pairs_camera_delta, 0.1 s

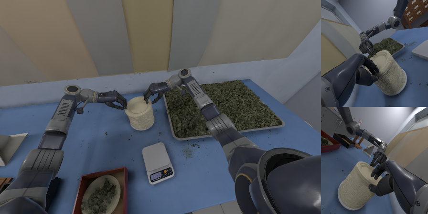R -59 -33 654, -46 67 58, -86 -19 -47, 22, tips 15 28 125, 24 65 125, 7 65 125, -10 40 66, -21 39 59. L -212 2 645, 49 51 71, -85 47 24, 3, tips 15 -38 125, 23 -56 126, 6 -56 125, -10 -40 66, -22 -39 60. Base. Head -12 47. Camera 1382, 0 -68 -73

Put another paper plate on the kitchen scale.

R: position x=-2 y=+0 z=+0 rotation rx=+1.2 ry=+4.2 rz=-3.9 grip=+1 thumb thumb_x=+0 thumb_y=+0 thumb_z=+0 index index_x=+0 index_y=+0 index_z=+0 middle middle_x=+0 middle_y=+0 middle_z=+0 ring ring_x=+0 ring_y=+0 ring_z=+0 little little_x=+0 little_y=+1 little_z=+0 | L: position x=+0 y=+0 z=+0 grip=+1 thumb thumb_x=+0 thumb_y=-1 thumb_z=+0 index index_x=+0 index_y=+0 index_z=+0 middle middle_x=+0 middle_y=+0 middle_z=+0 ring ring_x=+0 ring_y=+1 ring_z=+0 little little_x=+0 little_y=+0 little_z=+0 | base forward=+0 left=+0 turn_left=+0.0
